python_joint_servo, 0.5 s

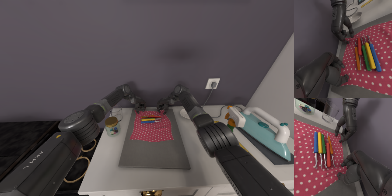R joints 82 1 -27 26 55 -74 -51, 706 -81 239, 0 0 -100, 52 86 0, 12, tips 15 28 125, 15 67 126, 7 44 74, -10 40 66, -21 39 59. L joints 90 7 -77 25 102 -62 -46, 710 75 239, 0 0 -100, -55 83 0, 13, tips 15 -28 124, 15 -68 126, 6 -43 75, -10 -40 66, -21 -39 59. Torso joints 224. Base. Camera 142 4 705, 85 4 -52, 4 -100 0
right.servo_j([1.429, 0.025, -0.470, 0.450, 0.955, -1.292, -0.886])
right.gripper.move(0.012)
right.move_thumb(0.015, 0.028, 0.125)
right.move_index(0.015, 0.067, 0.126)
right.move_middle(0.007, 0.044, 0.074)
right.move_ring(-0.010, 0.040, 0.066)
right.move_little(-0.021, 0.039, 0.059)
left.servo_j([1.576, 0.120, -1.351, 0.436, 1.784, -1.075, -0.798])
left.gripper.move(0.013)
left.move_thumb(0.015, -0.028, 0.124)
left.move_index(0.015, -0.068, 0.126)
left.move_middle(0.006, -0.043, 0.075)
left.move_ring(-0.010, -0.040, 0.066)
left.move_little(-0.021, -0.039, 0.059)
torso.move(0.224)
base.move(0.000, 0.000, 0.000)

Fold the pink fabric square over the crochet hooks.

right.servo_j([1.473, -0.006, -0.467, 0.344, 0.956, -1.259, -0.924])
right.gripper.move(0.000)
right.move_thumb(0.015, 0.037, 0.125)
right.move_index(0.016, 0.052, 0.126)
right.move_middle(0.006, 0.044, 0.074)
right.move_ring(-0.010, 0.039, 0.065)
right.move_little(-0.022, 0.039, 0.059)
left.servo_j([1.584, 0.056, -1.339, 0.319, 1.791, -1.089, -0.855])
left.gripper.move(0.000)
left.move_thumb(0.015, -0.036, 0.124)
left.move_index(0.017, -0.056, 0.125)
left.move_middle(0.006, -0.043, 0.074)
